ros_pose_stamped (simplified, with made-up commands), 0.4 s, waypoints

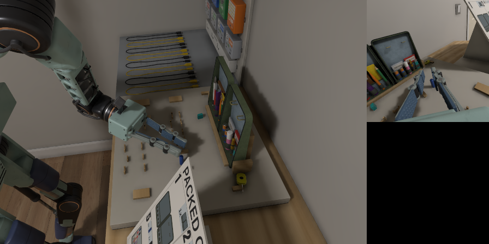R 571 -91 91, 80 -54 -26, -56 -83 0, 23. Base. Camera 538 -569 618, 8 73 -68, 99 -15 -4
pose: {position: {x: 0.5712, y: -0.0907, z: 0.0909}, orientation: {x: 0.758, y: -0.233, z: 0.584, w: 0.177}}
gripper: {position: 0.0231}
base: {forward: 0.0000, left: 0.0000, turn_left: 0.000}

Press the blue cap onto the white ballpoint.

pose: {position: {x: 0.5668, y: -0.0924, z: 0.0826}, orientation: {x: 0.763, y: -0.239, z: 0.572, w: 0.182}}
base: {forward: 0.0000, left: -0.0001, turn_left: 0.000}
